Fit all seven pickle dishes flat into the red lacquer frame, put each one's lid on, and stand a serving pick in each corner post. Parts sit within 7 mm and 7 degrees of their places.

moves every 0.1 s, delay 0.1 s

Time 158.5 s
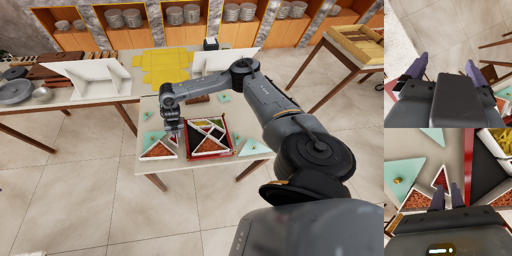C559 R475673348501600500598499517019e543580356 L334621259456587524549500587094e430607202 E439558

R500510500
R501510499
R501507499
R500504500
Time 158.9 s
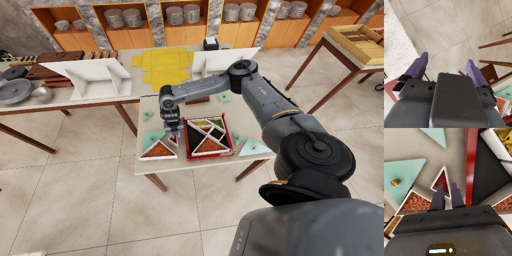C559 R475677348501600500598499518019e542581355 L334621259456587524549500587094e430607202 E439558

hold
hold
hold
R500502500
R500506500
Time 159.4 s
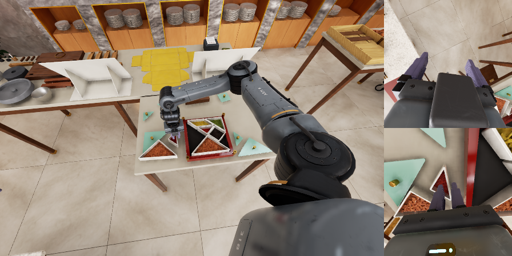C559 R475678348500600500598500518019e542582355 L334621259456587524549500587094e430607202 E439558

R500512500
R500516500500500501480
R500514500
R500509500
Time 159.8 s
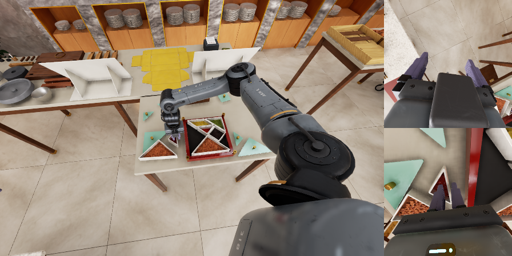C559 R475682348500600500598500518019e541584355 L334621259456587524549500587094e430607202 E439558

hold
R500501500
hold
hold
hold
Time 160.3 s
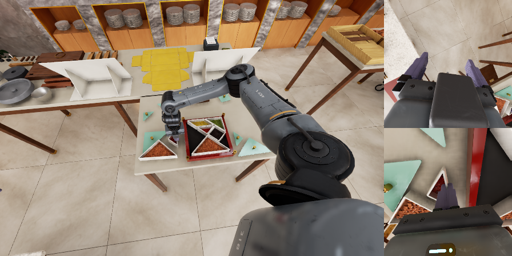C559 R475684348500600500598500518003e541584354 L334621259456587524549500587094e430607202 E439558

hold
R500496500
R501488500
R503473500
R509460500e512481505
R525459498500501499500e527478506
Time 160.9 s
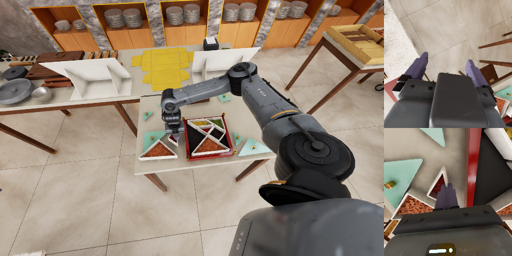C559 R475679348499600500598501518003e543582355 L334621259456587524549500587094e430607202 E439558

R541466496e541477505
R554480494e551479502
R560492493499501500500
R562499493499502500500
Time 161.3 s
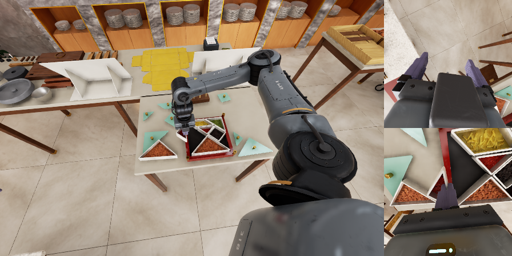C559 R492664347500600501599500517003e560572357 L334621259457587525549500587094e430608202 E439558

R561500493
R560500494500501499500
R561500494
R561500494500502500500e555481471
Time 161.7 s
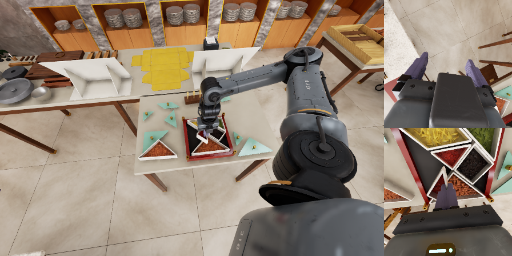C559 R519663343500600500599500515003e586568351 L334620259457587525549500587094e430607202 E439558

R557501494
R545503496
R532505497500501500500
R517508498
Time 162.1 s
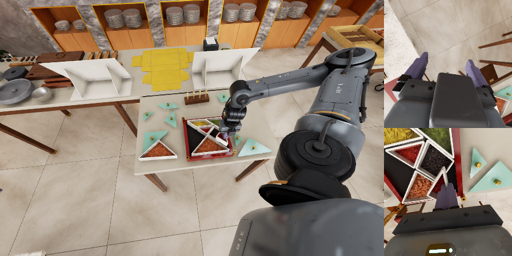C558 R546669341500600501599500514003e610565338 L338625257456587524548500588094e434611201 E439558

R505511500
R500509501
R499505501
hold
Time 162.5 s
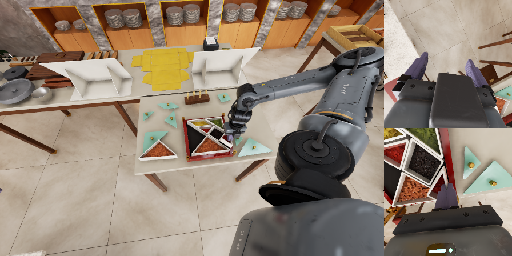C558 R550673340500600501599500513003e612564336 L338625257456587524548500588094e434611201 E439558

R500501500
hold
hold
hold
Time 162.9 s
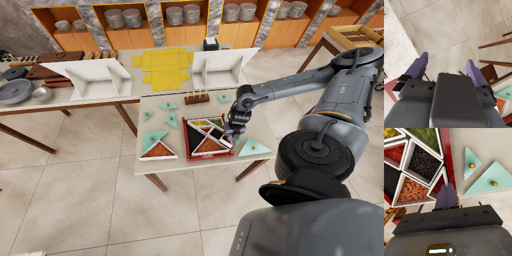C558 R550674340500600501599500513003e612564337 L338625257456587524548500588094e434611201 E439558

R500500500
R500502500
R500504500
R500505500
R500505500
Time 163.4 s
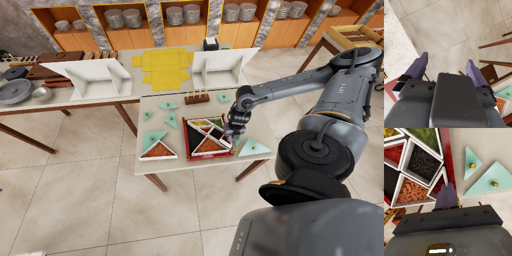C558 R550675340500600500599500513003e612564337 L338625257456587524548500588094e434611201 E439558

R500505500
R500505500
R500505500
R500505500
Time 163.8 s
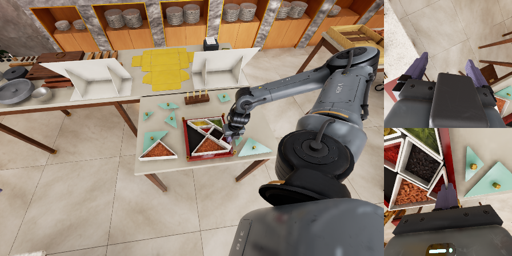C558 R550677340500600500599500513003e610565338 L338625257456587524548500588094e434611201 E439558

R500505500
R500505500
R500505501
R500505500
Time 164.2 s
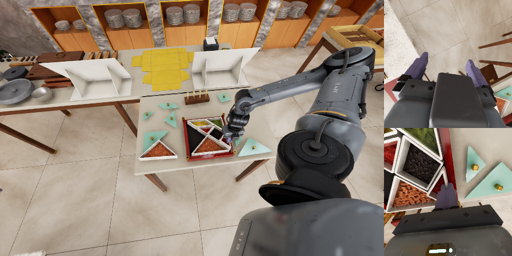C558 R550680340500600501599500513003e609565339 L338625257456587524548500588094e434611201 E439558

R500505500
R500505500
R500505500
R500505500
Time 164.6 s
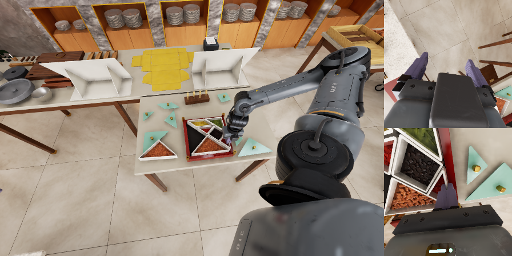C558 R550682340500600500599500513003e608566340 L338625257456587524548500588094e434611201 E439558

R500505500
R500504500
R500502500
hold
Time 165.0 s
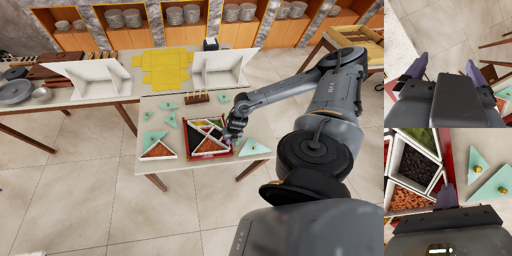C558 R550684340500600500599500513003e607566341 L338625257456587524548500588094e434611201 E439558

hold
R500500500
hold
hold
hold
R500500500500500500512
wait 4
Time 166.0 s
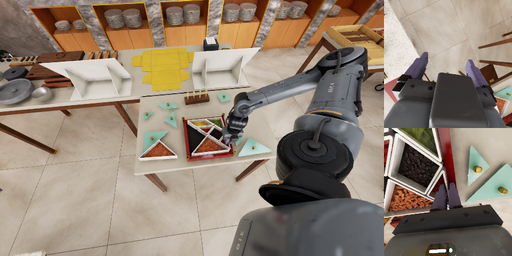C558 R550684340500600500599500513015e607566341 L338625257456587524548500588094e434611201 E439558

hold
R500498500
R500492500
R497485499501498500505
R490478498501495500500
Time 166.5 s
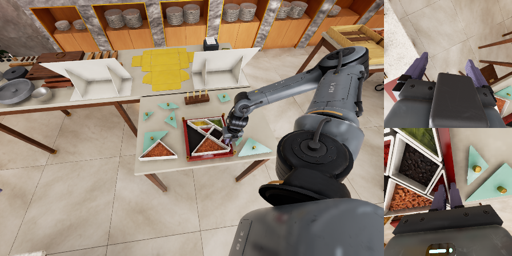C558 R550681340500600501599500513015e609565340 L338625257456587524548500588094e434611201 E439558

R477479495502490501500
R459488492505481501500
R444497489506475502500
R437500488506472503500
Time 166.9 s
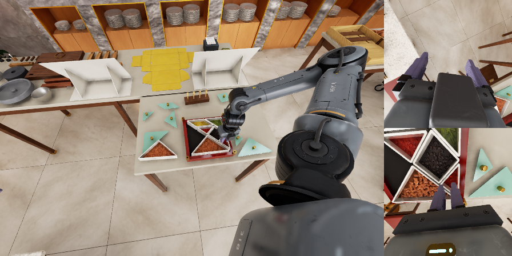C558 R540674338499600505596500530020e604567343 L338625257456587524548500588094e434611201 E439558

R436500487506471503500
R436499487506471504500
R435499486506471505500e447515515
R435500486505471506500e450511510
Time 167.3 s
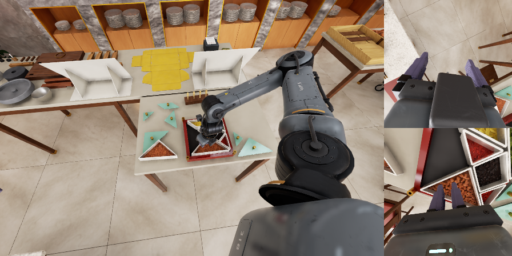C558 R512674333490599511574500567020e581577354 L338625257456587524548500588094e434611201 E439558

R435500485504471507500
R436500485503471507500
R436499485502471507500
R436499484502471507500
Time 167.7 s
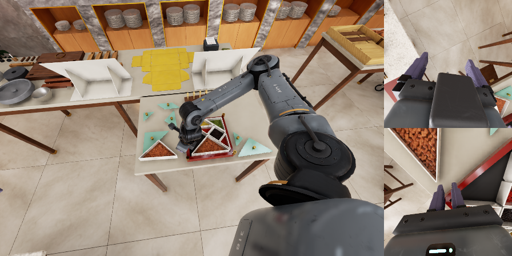C558 R484675326476596510537500593020e559582356 L338625257456587524548500588094e434612201 E439558

R441500485501474507500
R452503487500479506500
R468507491500485505500
R485513496500492503500e491504498
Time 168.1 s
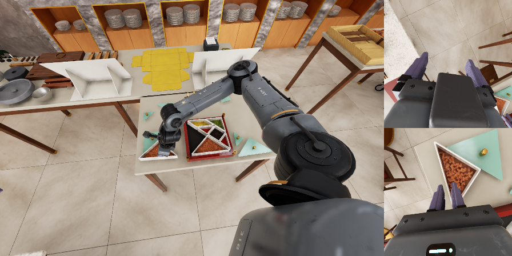C558 R458675319464593500499500600020e544586355 L338625257456587524548500588094e434612201 E439558

R497515499
R500510501
R501506501
R500502500
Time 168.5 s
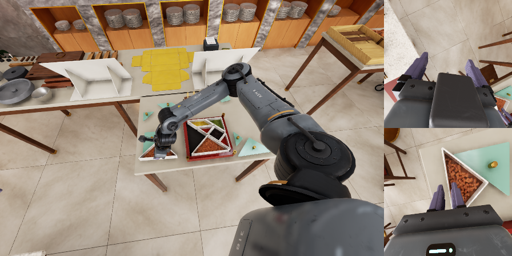C559 R451676319462593498493500600020e538584354 L334621259456587524549500587094e430607202 E439558

hold
hold
R501503500
R501508500
R501514500
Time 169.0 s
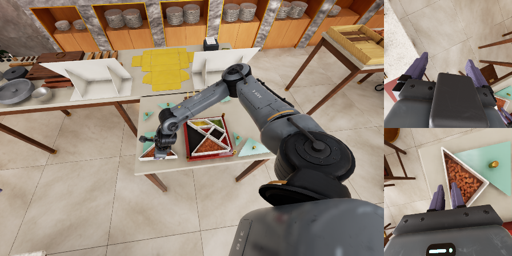C558 R454681318462592497492500600020e541588354 L338625257456587524548500588094e434611201 E439558

R500518500500500500480
R500516500
R500510500
hold
